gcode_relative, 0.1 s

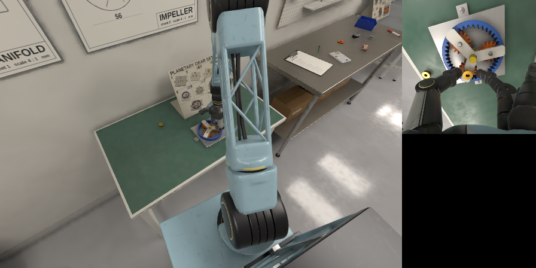R 583 -205 63, 0 0 -100, 99 -13 0, 31, tips 0 -27 175, 30 125 157, 0 26 178, -30 125 157. Camera 8 170 867, 55 -27 -79, -44 -90 0

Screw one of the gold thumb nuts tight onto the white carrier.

G91 G1 X-0.3 Y-1.6 Z0.2 A0.0 B0.0 C2.9 S32.2
